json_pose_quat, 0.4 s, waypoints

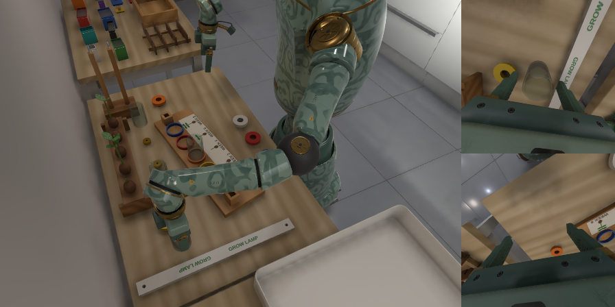R 402 -143 141, 14 2 -99, -8 100 1, 110. L 520 528 68, 0 -1 -100, -30 95 0, 78. Base. Camera 422 918 821, -7 -65 -76, -99 12 -1
{"right": {"position": [0.402, -0.143, 0.141], "rotation": [0.068, -0.041, 0.997, 0.007], "gripper": 0.110}, "left": {"position": [0.520, 0.528, 0.068], "rotation": [0.001, 0.152, -0.988, 0.003], "gripper": 0.078}, "base": [0.000, 0.000, 0.000]}

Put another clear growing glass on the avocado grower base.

{"right": {"position": [0.402, -0.143, 0.140], "rotation": [0.072, -0.041, 0.997, 0.004]}, "left": {"position": [0.521, 0.528, 0.054], "rotation": [-0.005, 0.153, -0.988, 0.001]}, "base": [0.000, 0.000, -0.001]}
